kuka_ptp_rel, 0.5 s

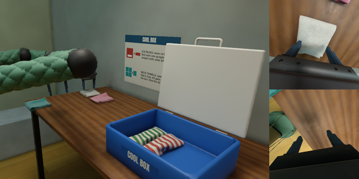R joints 115 56 -106 137 -84 84 11, 547 -200 157, 11 -3 -99, 92 -38 11, 84. L joints 97 19 -103 67 99 -82 126, 969 50 59, 0 0 -100, -98 18 0, 84. Torso joints 531. Camera -75 -1317 525, 74 61 -27, 64 -77 3

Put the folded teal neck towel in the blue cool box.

R: PTP_REL {A1 -1.15, A2 -13.05, A3 0.75, A4 1.37, A5 -7.28, A6 -1.58, A7 9.15}
L: PTP_REL {A1 0.07, A2 -0.05, A3 0.01, A4 0.03, A5 -0.01, A6 -0.06, A7 0.08}
SET_torso({t1 -1.0})
